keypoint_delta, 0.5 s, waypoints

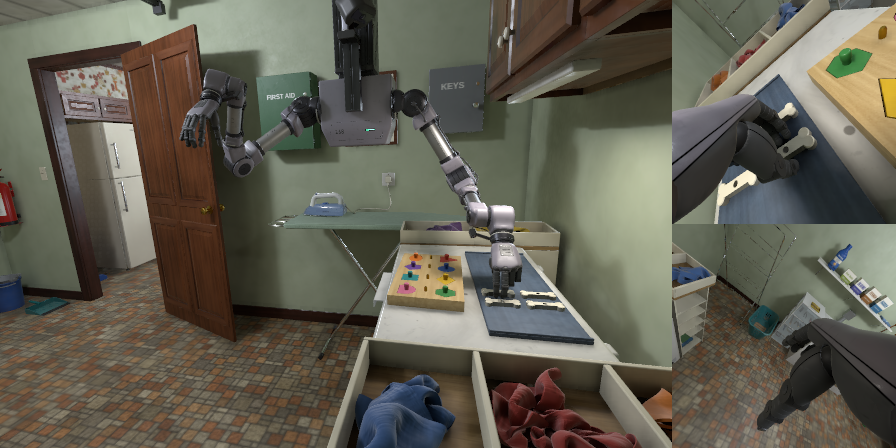R -396 -28 1097, 0 100 0, -25 0 -97, 96, tips 15 -12 123, 26 105 124, 5 106 125, -16 106 122, -40 102 103. L 451 435 929, 0 100 0, 28 0 96, 32, tips 15 -23 125, 23 -71 126, 5 -69 125, -11 -40 66, -27 -38 59. Base. Camera 460, -1 22 97, 100 5 0

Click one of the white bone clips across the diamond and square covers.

R500500500t500500500 L501498501494501481504501517t500491500i498511500m500510500r500500500l500500500 B500500500
